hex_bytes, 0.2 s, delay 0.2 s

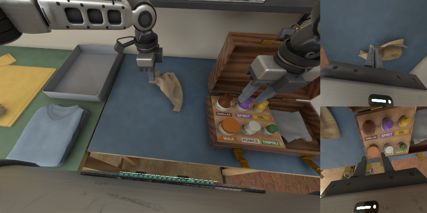R 258 282 204, 0 100 0, 100 0 -4, 41. L -31 345 352, 7 100 -1, 13 0 99, 2. Base. Head 5 58. Camera 486, 0 85 53, 100 0 0

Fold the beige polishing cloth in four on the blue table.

800800800800800800A128997757527F57FF7E4F34800800800800800
